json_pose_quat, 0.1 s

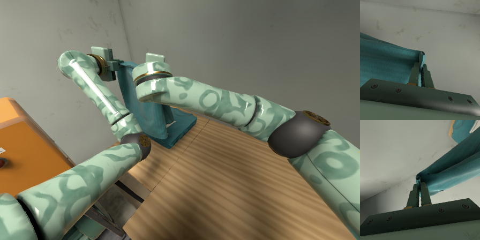R 558 216 460, 89 42 -17, -23 10 -97, 7. L 648 416 458, 98 6 -18, 18 -7 98, 8. Base. Head 14 38. Camera 156 22 588, 77 19 -61, 24 -97 0
{"right": {"position": [0.558, 0.216, 0.460], "rotation": [0.575, -0.604, 0.469, -0.291], "gripper": 0.007}, "left": {"position": [0.648, 0.416, 0.458], "rotation": [0.420, 0.548, 0.537, 0.485], "gripper": 0.008}, "base": [0.000, 0.000, 0.000], "head": [0.244, 0.662]}

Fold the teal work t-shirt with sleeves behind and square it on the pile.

{"right": {"position": [0.557, 0.217, 0.461], "rotation": [0.576, -0.604, 0.469, -0.290]}, "left": {"position": [0.647, 0.416, 0.458], "gripper": 0.006}}
